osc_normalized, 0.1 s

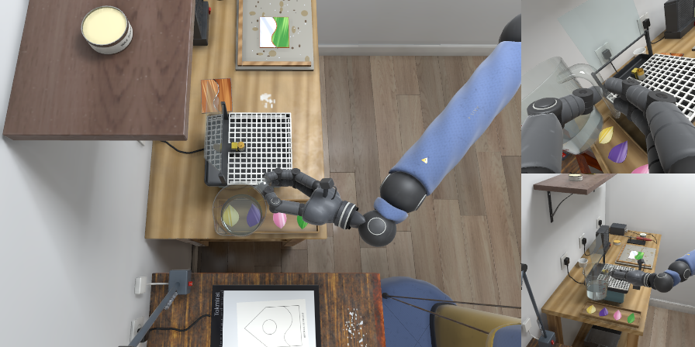R 684 -526 1078, 85 -44 -30, -53 -70 -47, 7, tips 0 -18 175, 15 4 176, -15 18 178. Camera 710 -336 1900, 0 -25 -97, -100 0 0

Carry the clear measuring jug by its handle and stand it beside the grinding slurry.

[-0.015, -0.011, 0.009, 0.002, -0.005, 0.012, 1.00, 0.000, 0.000, 0.000, 0.000, 0.000, 0.000, 0.000, 0.000, 0.000]
